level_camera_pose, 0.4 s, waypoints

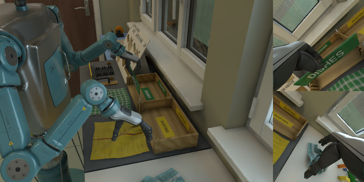R -30 546 605, 0 100 0, 100 0 2, 96, tips 15 -12 123, 21 106 124, 4 106 125. L -29 574 1151, 4 100 1, -97 5 -22, 2, tips 15 -39 124, 21 -55 124, 4 -56 125. Base. Camera 735, -1 51 86, 100 2 0
R492636401500600500600500502096t500500500i500500500m500500500 L493644538504600501403505478002t500500500i500500500m500500500 B500500500

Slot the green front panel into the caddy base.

L493649537505600501403505478000t501492498i500505498m500503499
